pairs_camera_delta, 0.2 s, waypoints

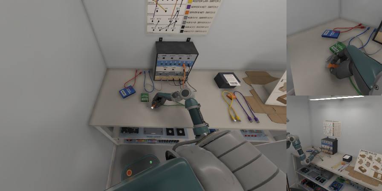R 77 67 692, -54 74 40, -56 -67 48, 0, tips 14 35 124, 19 57 126, 6 44 67, -10 40 59, -21 41 54. Base. Camera 632, 0 -58 -82

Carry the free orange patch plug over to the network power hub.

position x=+2 y=-8 z=-10 grip=-1 thumb thumb_x=+2 thumb_y=+11 thumb_z=-3 index index_x=-1 index_y=-12 index_z=-4 middle middle_x=+0 middle_y=+0 middle_z=-3 ring ring_x=+0 ring_y=+1 ring_z=-2 little little_x=+0 little_y=+0 little_z=-2 | base forward=+0 left=+0 turn_left=+0.0
